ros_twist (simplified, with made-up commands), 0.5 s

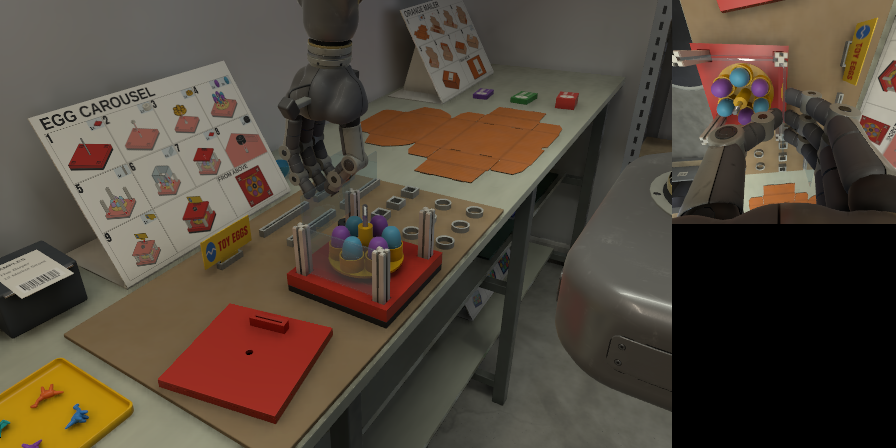R 567 -97 969, 10 0 -99, 99 0 10, 0, tips 0 -12 176, 30 8 178, 0 8 178, -30 10 178. Base. Camera 87 510 1314, 53 -70 -48, -81 -59 -4

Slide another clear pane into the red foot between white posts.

twist: {linear: {x: -0.001, y: 0.000, z: -0.087}, angular: {x: 0.00, y: 0.00, z: 0.00}}
gripper: {position: 0.000}
thumb: {thumb_x: 0.000, thumb_y: 0.000, thumb_z: 0.000}
index: {index_x: 0.000, index_y: 0.000, index_z: 0.000}
middle: {middle_x: 0.000, middle_y: 0.000, middle_z: 0.000}
ring: {ring_x: 0.000, ring_y: 0.000, ring_z: 0.000}
cmd_vel: {linear: {x: 0.000, y: 0.000}, angular: {z: 0.000}}
